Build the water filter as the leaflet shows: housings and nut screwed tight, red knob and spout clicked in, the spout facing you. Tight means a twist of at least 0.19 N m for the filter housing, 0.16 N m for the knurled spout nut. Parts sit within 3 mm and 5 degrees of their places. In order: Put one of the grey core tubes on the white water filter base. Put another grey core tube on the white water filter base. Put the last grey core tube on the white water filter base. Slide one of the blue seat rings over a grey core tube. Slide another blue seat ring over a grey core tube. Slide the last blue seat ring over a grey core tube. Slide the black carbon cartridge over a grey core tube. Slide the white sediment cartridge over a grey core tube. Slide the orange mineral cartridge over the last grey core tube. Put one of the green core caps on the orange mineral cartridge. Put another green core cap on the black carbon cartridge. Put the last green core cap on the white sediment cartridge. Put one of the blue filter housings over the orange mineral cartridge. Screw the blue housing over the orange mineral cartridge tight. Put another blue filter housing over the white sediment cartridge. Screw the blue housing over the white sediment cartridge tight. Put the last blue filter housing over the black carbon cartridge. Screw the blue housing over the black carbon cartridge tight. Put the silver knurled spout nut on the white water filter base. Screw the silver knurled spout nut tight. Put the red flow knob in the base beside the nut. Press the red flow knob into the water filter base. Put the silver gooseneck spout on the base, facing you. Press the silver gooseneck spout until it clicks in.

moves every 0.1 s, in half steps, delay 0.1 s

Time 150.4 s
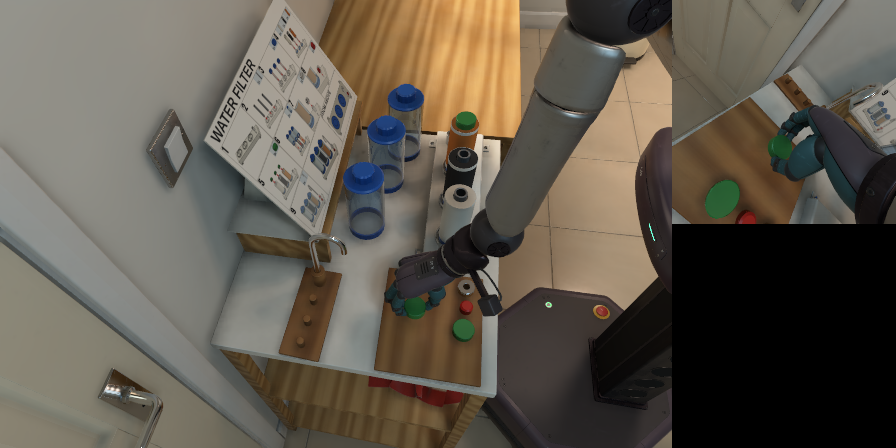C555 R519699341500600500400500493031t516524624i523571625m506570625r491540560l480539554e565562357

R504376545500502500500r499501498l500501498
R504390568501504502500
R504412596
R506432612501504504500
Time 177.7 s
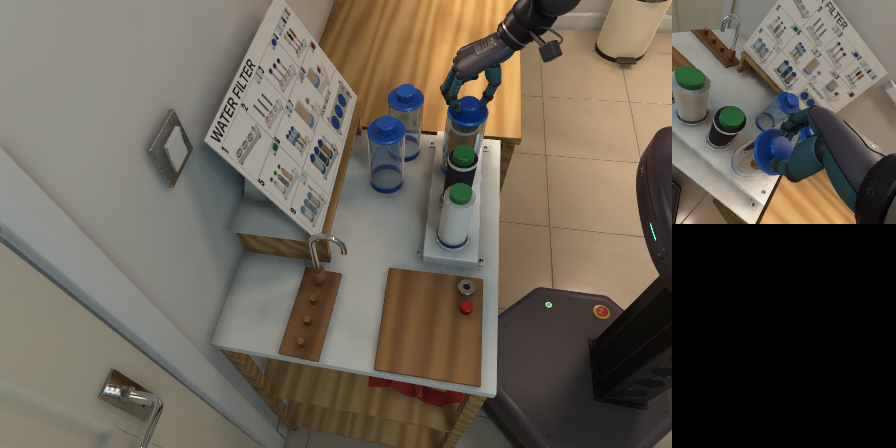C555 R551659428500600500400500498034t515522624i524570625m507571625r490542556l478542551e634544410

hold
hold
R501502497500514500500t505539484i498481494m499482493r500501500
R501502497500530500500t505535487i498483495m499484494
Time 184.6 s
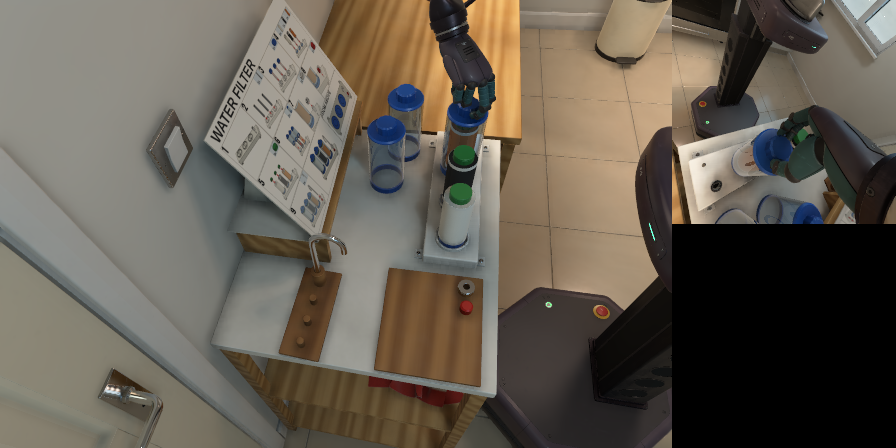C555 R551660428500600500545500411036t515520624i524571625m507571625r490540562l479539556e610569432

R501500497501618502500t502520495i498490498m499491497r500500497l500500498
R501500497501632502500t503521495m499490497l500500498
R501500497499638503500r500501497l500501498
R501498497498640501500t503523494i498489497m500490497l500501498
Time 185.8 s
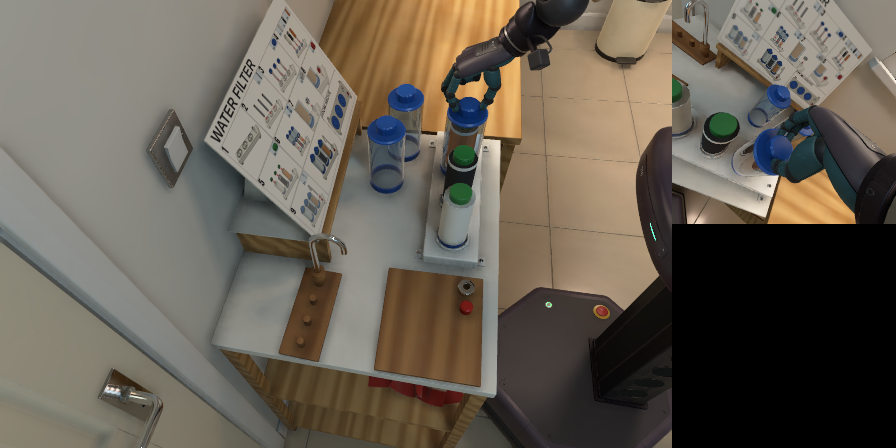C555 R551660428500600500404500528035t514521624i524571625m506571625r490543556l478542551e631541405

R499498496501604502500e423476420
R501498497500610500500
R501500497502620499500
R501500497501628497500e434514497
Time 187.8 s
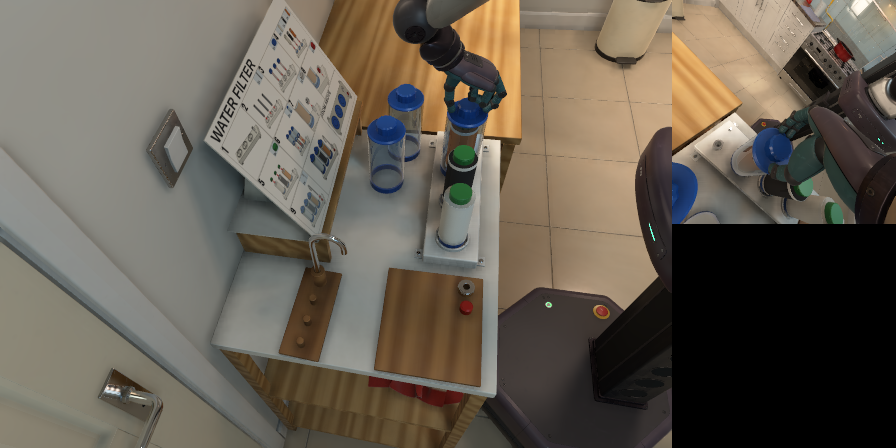C555 R551661428500600500600500507054t515512624i523581626m506581626r490541559l478540553e589554404

R502498499500412500500i500499500
R502498499500388500500r500500504l500500502
R502498499500372500500r500500502
R502498499500362500500t500501500r500500502
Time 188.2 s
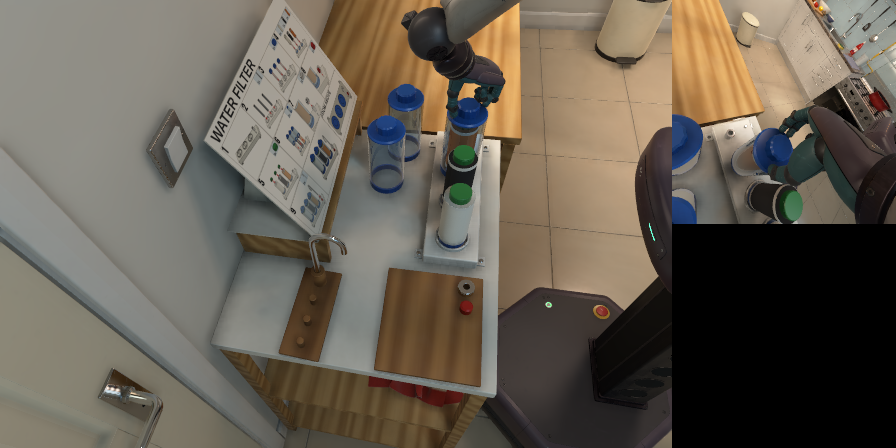C555 R551661428500600500583500556055t515512624i524581626m506581625r490540564l478540557e592550400

R502498499500360500500l501500502
R502498499501358502500r500500501
R502498499501360502500
R501498497501360502500l500499501
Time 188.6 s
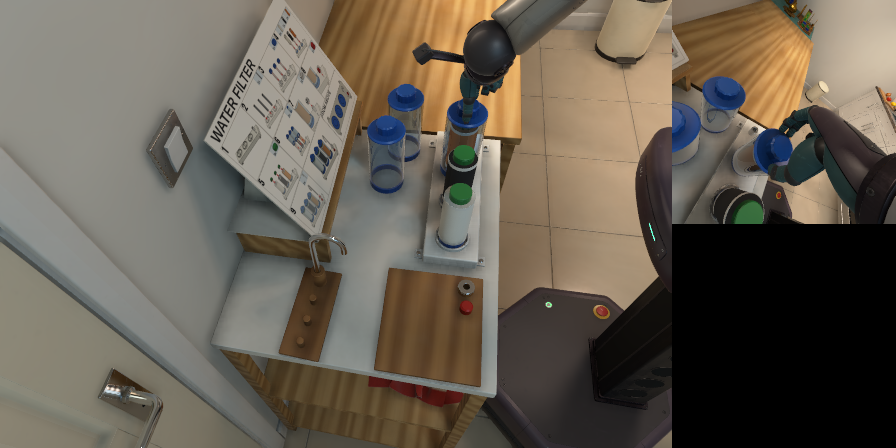C555 R551660428500600500514500599054t515512624i523581626m506581625r490540566l479540559e603541394

R501498497500366500500
R503498497500376500500
R504498499500386500500
R504500499500394500500
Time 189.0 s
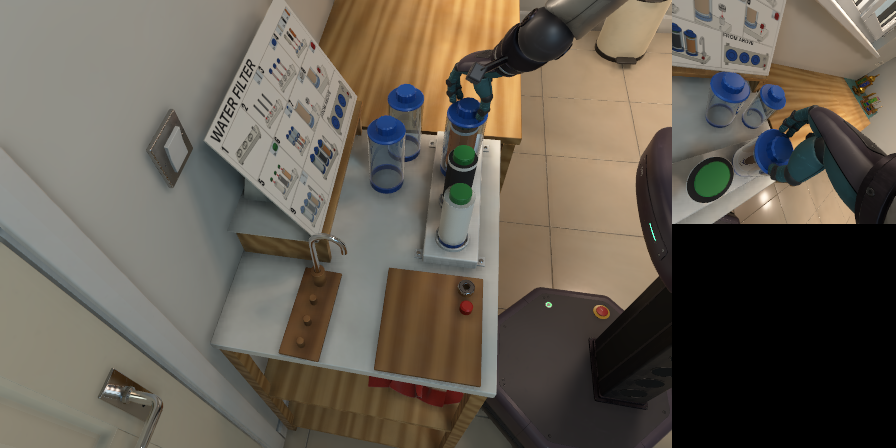C555 R550660428500600501440500580054t515512624i523581626m506581625r490540566l478539560e615536390

R506502500498400501500
R505500503498402501500
R504496505499394503500e578542596
R499494504499380503500
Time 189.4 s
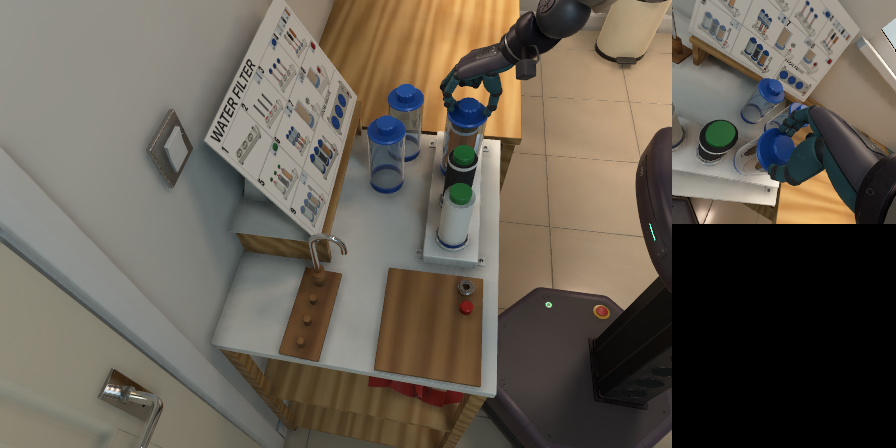C555 R551661427501600500405501532054t515512624i523581626m506581625r490540566l478539560e626538399

R499496504499368503500
R499498504498362501500
R502500506498360501500
R501500504498360501500
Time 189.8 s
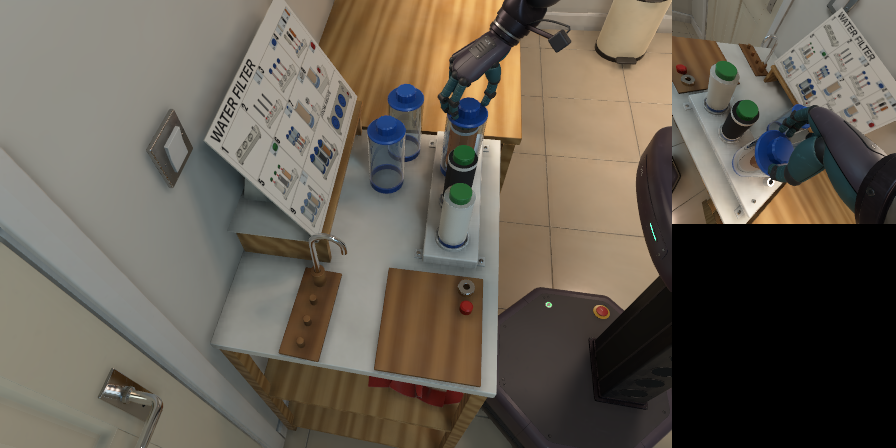C555 R551660427500600501410501456054t515512624i523581626m506581625r490540566l478539560e632547414

R501500504498360501500
R501498502499360498500
R498498501499360498500
R498498501499362498500t500504500i500497500m500496500
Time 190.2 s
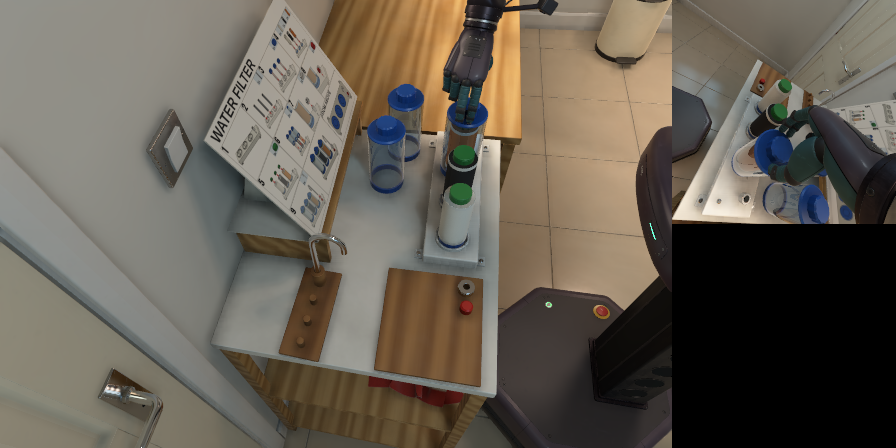C555 R551660428500600501472500404054t515512624i523581626m506581625r490540566l478539560e625559427

R497500499499374498500t500505500i500495500m500495500
R499500498499392498500t500505500m500495500
R499500498500420500500t500504500i500495500m501495500
R499498498500446500500t500504500i500495500m501495500
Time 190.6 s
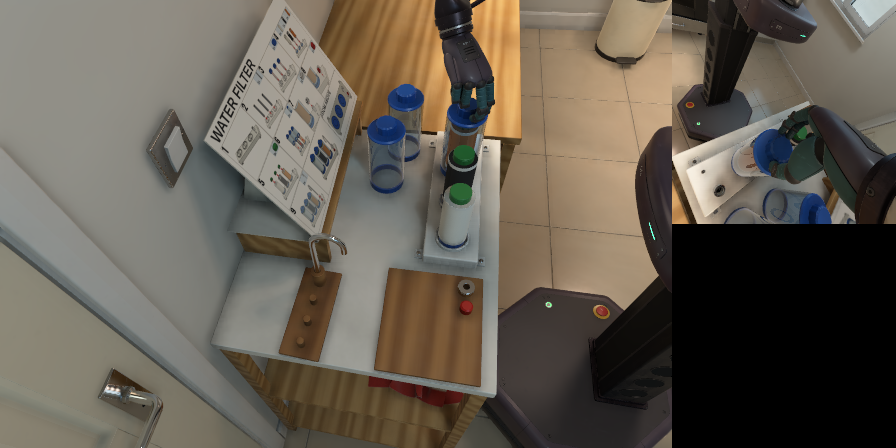C555 R551660428500600500543500410045t515517624i523577626m506576625r490540566l478539560e612567431

R499498498500470500500i500495500m500495500
Rt500499500i500494500m500495500
Ri500494500m500499500
Rt499502500i500498500m500498500
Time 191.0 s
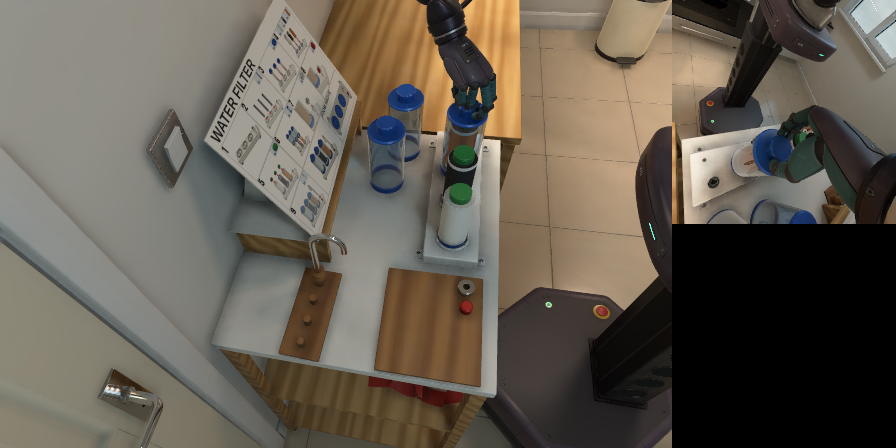C555 R551660428500600500559500419039t516518624i524571626m506572626r490540566l478539560e607569431

Rt500513498i499494498m500494498r500500498l500501498
R500500500502502499500t501520496i499491497m499491496r500500497l501500497
R502500499502512499500l501501497
R501498497500526500500t501519496i499489498m499490497r500500497l501501497
R501498497500552500500t501520496m500489497r500500497
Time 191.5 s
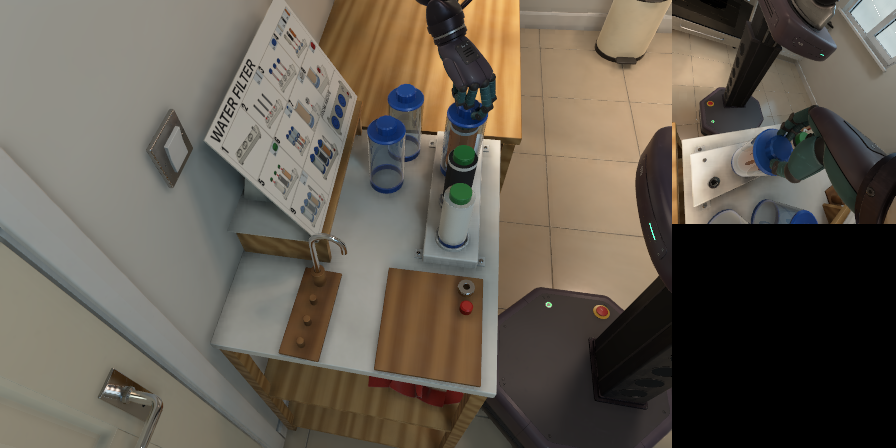C555 R551661428500600500558500418036t516520624i524571625m506571625r490540563l479539557e607569431

R501498497500576500500i498488497l500500498
R501498497501600502500t502521495r500500497l500500498
R502500499501618502500t502522495l500500498
R502498499501628502500m500489496r500501497l500501498
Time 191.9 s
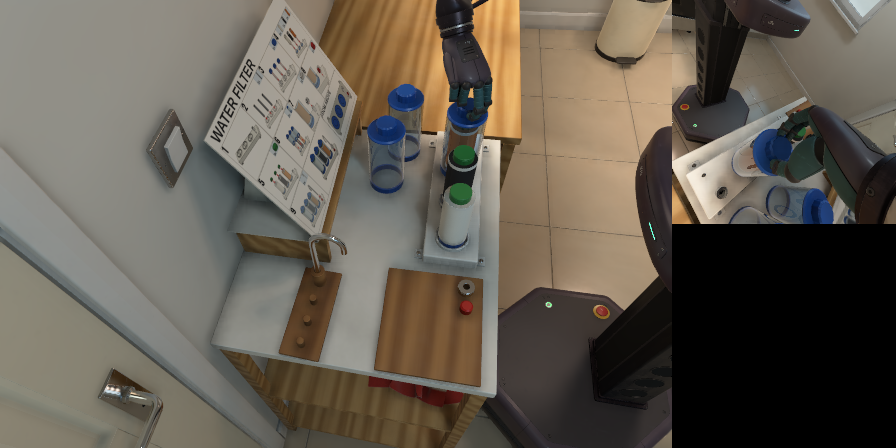C555 R551661428501600501523500403035t515520624i524570625m506570625r490540560l479540555e614566431

R502498499498632501500t502525494i498487497m500488496l500501498
R502500499499632503500t503526493m500487496r500501498l500501498
R502500499501634502500r500501498
R503498497501634502500m499487496l500501499
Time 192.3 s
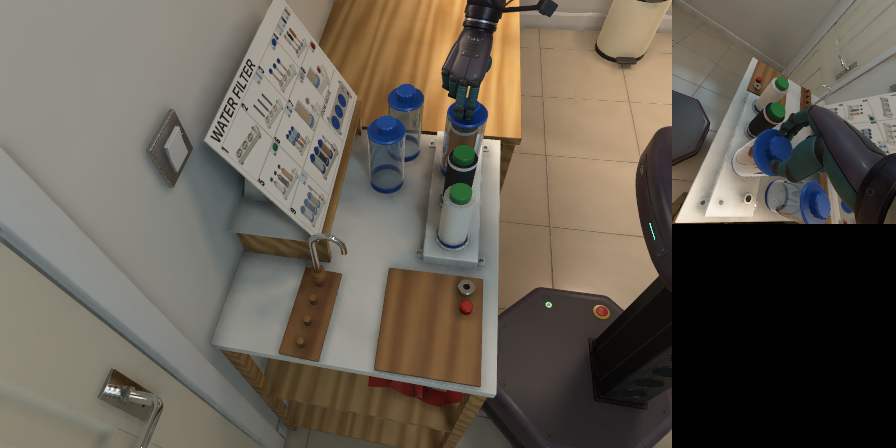C555 R551661428500600500449500414035t515520624i524570625m507570625r490541557l478541552e626557426

R503500497500634500500
R503500497500632500500r499502499
R503500497500632500500
R503500497502626499500
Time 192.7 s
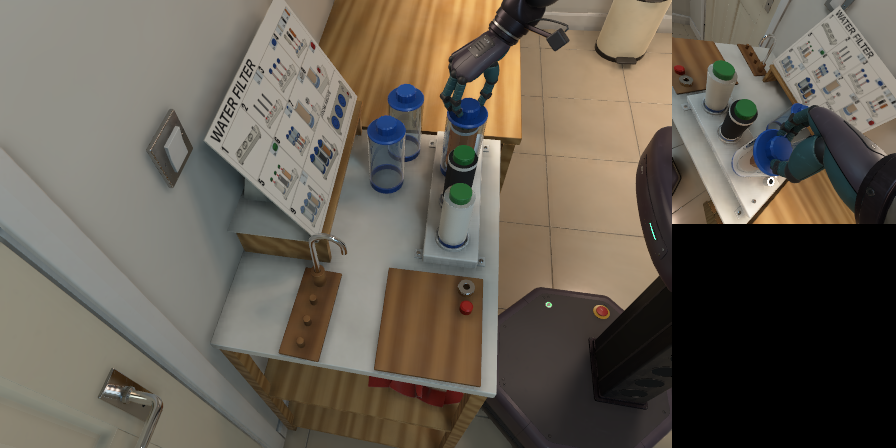C555 R550661428500600500403500476035t514520624i523570625m506570625r490542556l478542551e633546414

R503500497503620501500
R503500497503612501500e422460406
R503500497503608501500e418472411
R501498497502604499500
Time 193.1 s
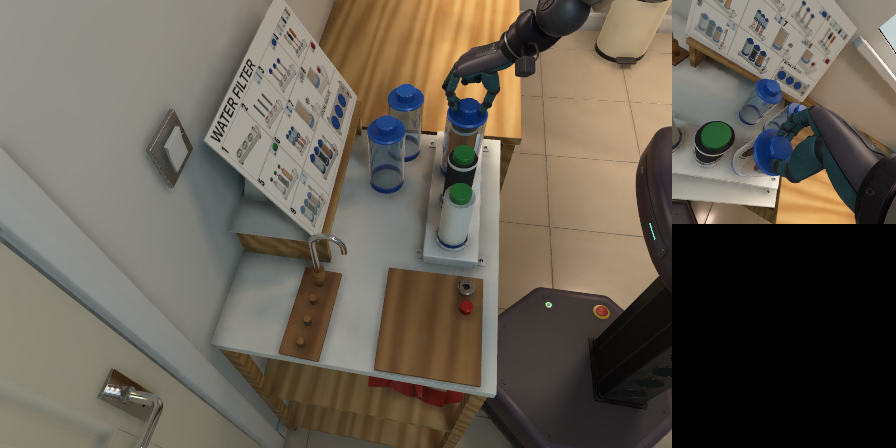C555 R551661429500600500412500547035t515520624i523570626m506571625r490543556l478542551e625538399

R501498497500610500500e434498459
R501500497499620498500
R503500495499628498500
R501500496499630498500
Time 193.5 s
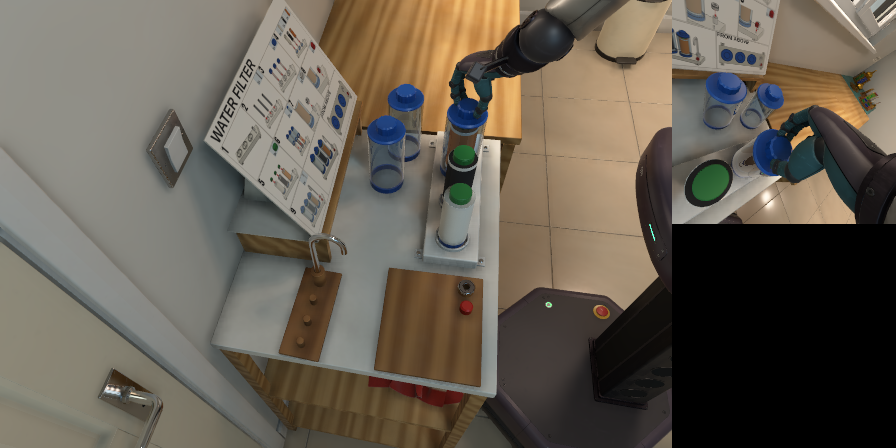C555 R551661429499600500459499591035t515520624i524570626m506570626r490543556l478542551e614537390

R501500496499632498500
R501500496499632498500
R501500496499632498500
R501500496500632500500
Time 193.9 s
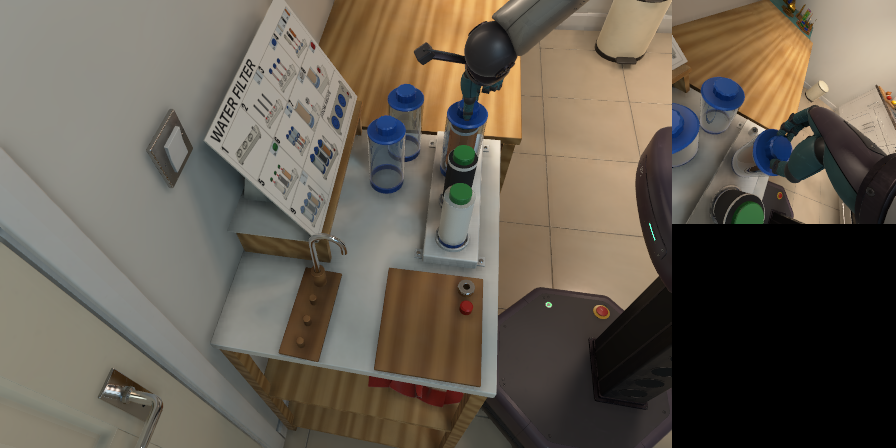C555 R551661429500600501535500594035t515520624i524570626m506570626r490543556l478542551e601542394

R501500496500632500500
R501500496498632501500
R501500496498620501500
R499500496498606501500t502522495i499488497m500489496
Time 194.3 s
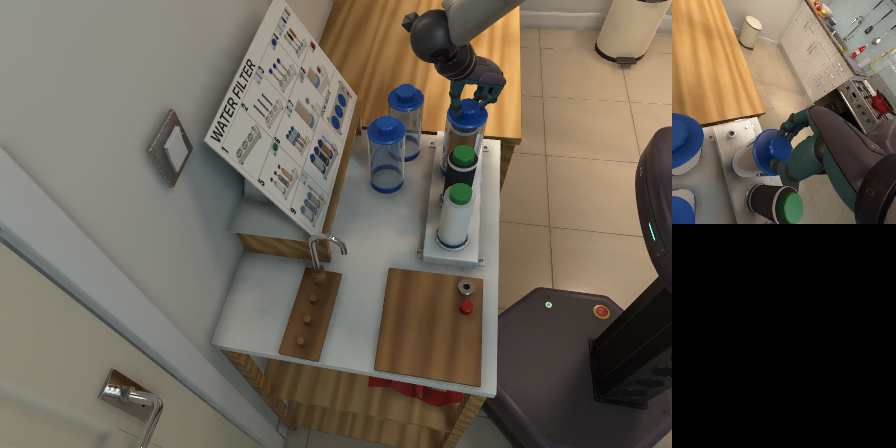C555 R551661428500600501591500541035t516521624i524570626m506570626r490543556l478542551e591550400

R499500498500578500500t501509499i499495499m500495499e494530538
R499500498500554500500t500499500i500501500m500501500e505524540
R501500497500528500500t500497500i499503500m500503500
Rt500495500i500504500m500504500
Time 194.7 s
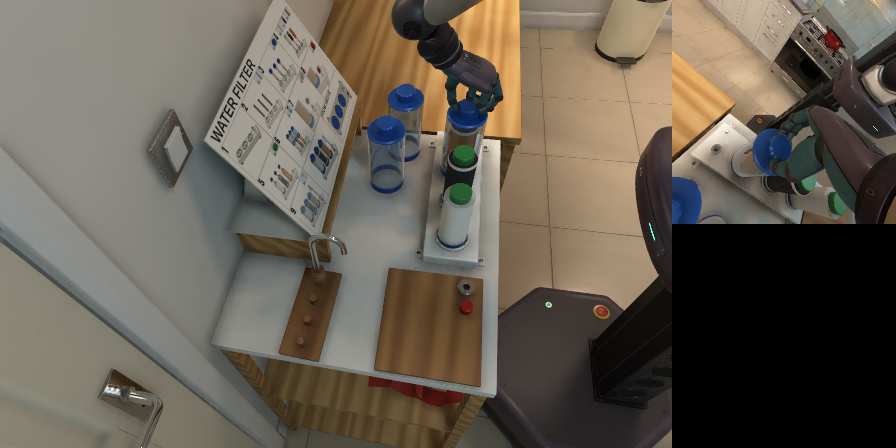C555 R551661428501600501599499490037t516520624i524571626m506571626r490543556l478542551e589556407

R501500497501492502500t499490500i499511500m500510500r500498504l501498502
R502498499501476502500t499493500l500499503
R502498499500452500500t499497500i500506500m500506500r500498507l501498506
R502498499500430500500m500501499r500500504l500499503
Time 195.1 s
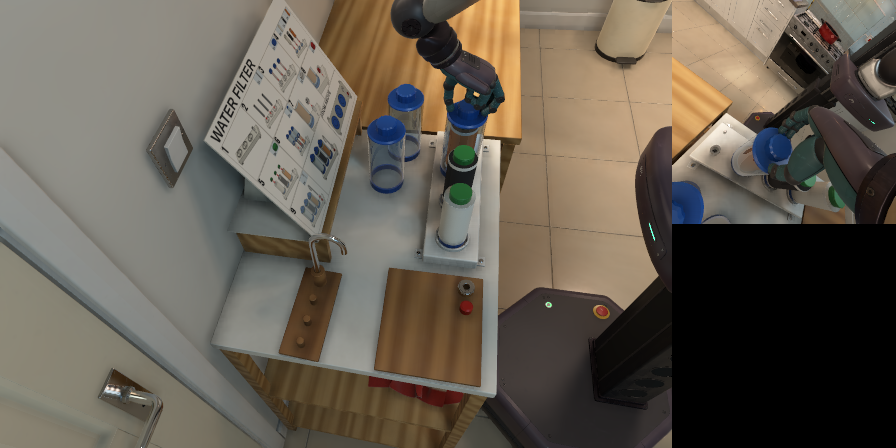C555 R551661428500600501599500489054t515512624i523581626m506580626r490542558l478541553e589556408

R502498499500404500500t500501500i500499499r500500504
R502498499500384500500l500500502
R502498499500372500500i500499500r500500502
R502498499500368500500r500500502
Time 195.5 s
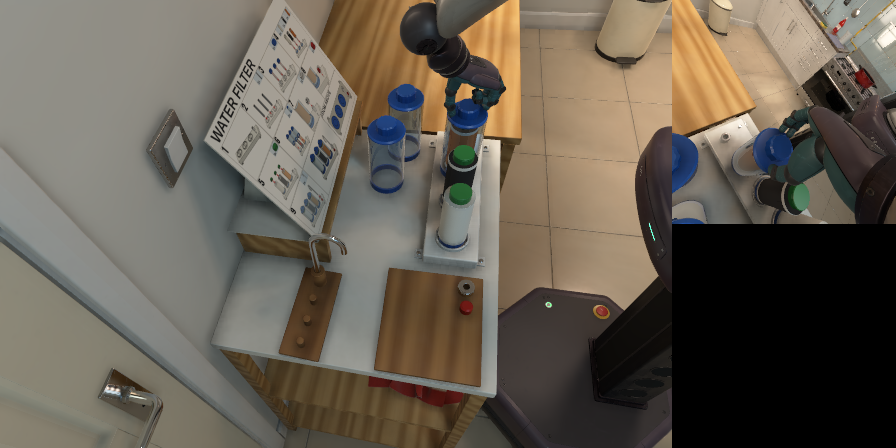C555 R551661428500600500592500538055t515512624i523581625m506581625r490541563l478540556e592552404

R502498499500366500500l501500502
R502498499502366499500r500499501
R502498499502366499500r500499501
R504498499500368500500l500499501
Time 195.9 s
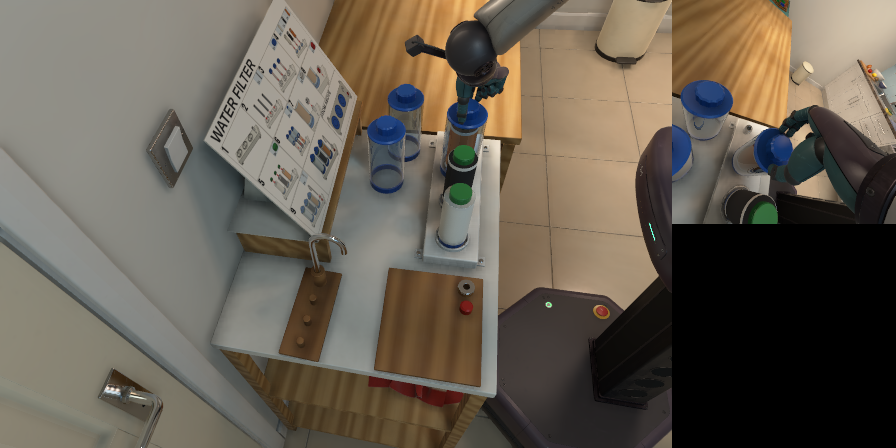C555 R551661428500600500537500593054t515512624i524581626m506581625r490541565l479540559e601543398

R502498499500368500500
R502498499500368500500
R502500499501372502500e567486499
R506500498498376501500
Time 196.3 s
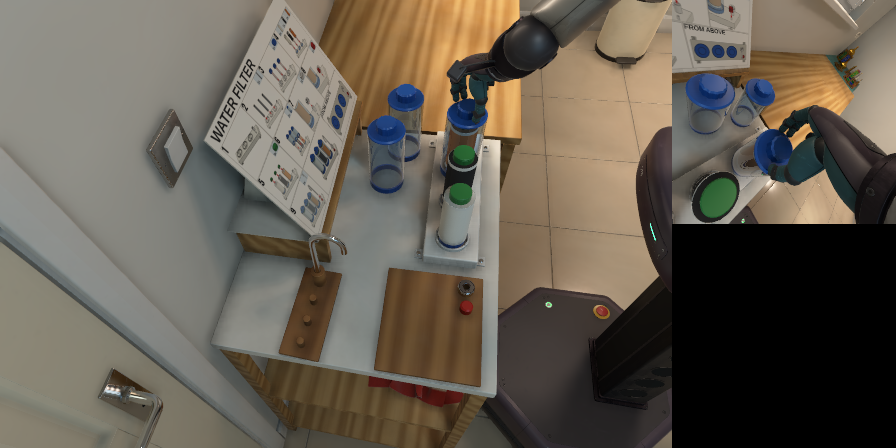C555 R550661428501600501460500592054t515512624i524581626m506581625r490540566l478539560e614537393

R506500498498380501500
R506500500497378499500
R503498503498376501500e578542596
R502496506499372503500
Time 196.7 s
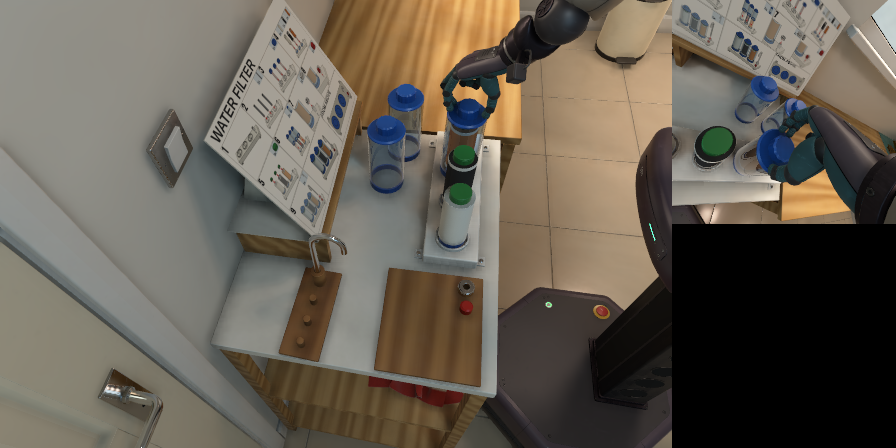C555 R551661427501600500409501541054t515512624i524581626m506581625r490540566l478539560e625539400

R500496506499370503500
R502498506499368503500e502556583
R502498506498368501500
R501500504498368501500
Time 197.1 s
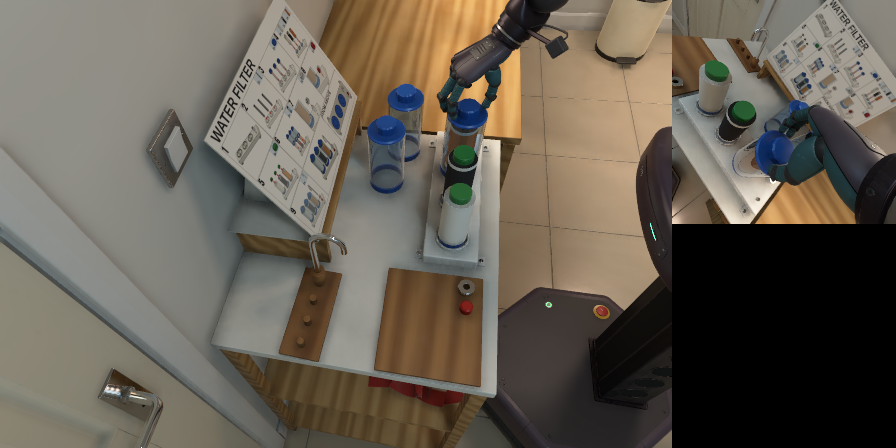C555 R551661427500600501406501466054t515512624i524581626m506581625r490540566l478539560e632547414

R501500502500368500500
R501500502500366500500
R501498502499366498500
R498498501499366498500
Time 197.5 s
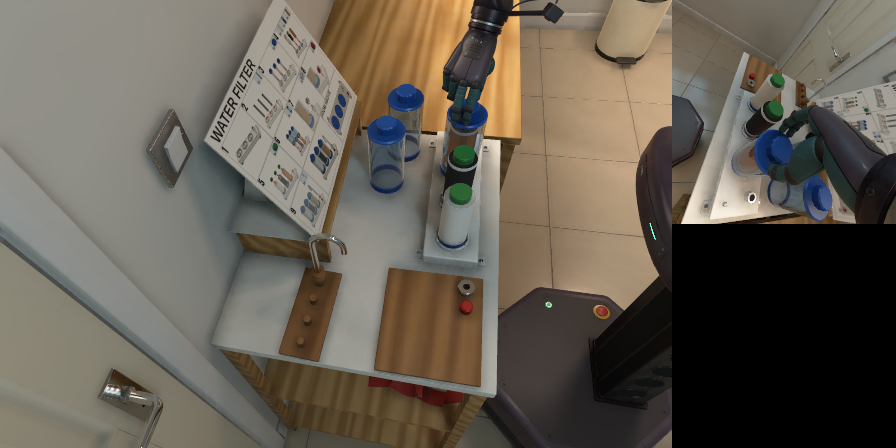C555 R551661428499600501458501409054t515512624i524581626m506581625r490540566l478539560e625557426

R498498501499374498500t500505500i500495500m500495500
R497498499499388498500
R499498498499412498500t500505500i500495500
R499500498499438498500t500504500i500494500m500495500
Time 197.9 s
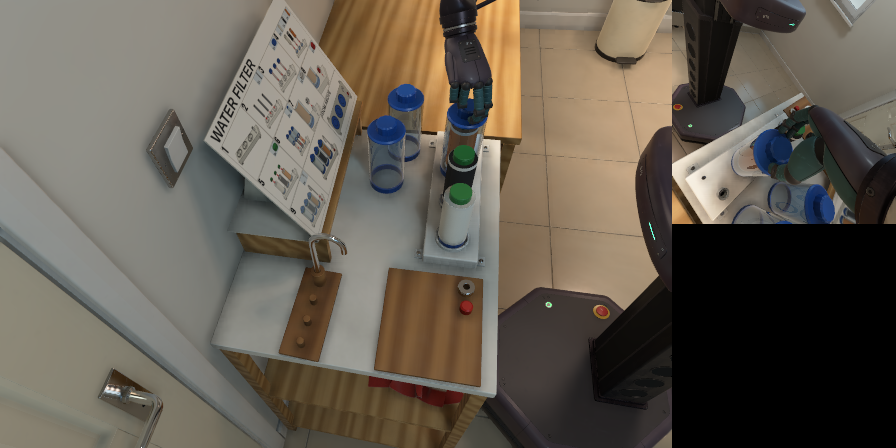C555 R551661428500600500532500405048t515515624i524578626m506578625r490540566l478539560e612566431

R499500498500462500500t500504500i500494500
Rt500504500i500494500m500495500
Rt500499500i500494500m500496500
R501498497502498499500i500499500m500496501
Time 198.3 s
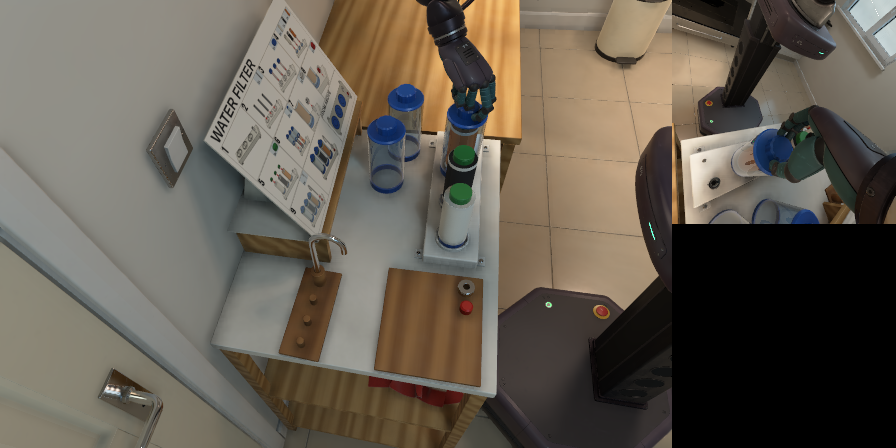C555 R551661428500600500558500419039t515518625i524572626m506573625r490540566l478539560e607568430

Rm500498500
Rt500511499i499493499m500497499r500500499l501500499
R500500500500506500500t501521496i499488497m500493497r500500497l501500497
R502500499500520500500t501524494i499486496m500491496
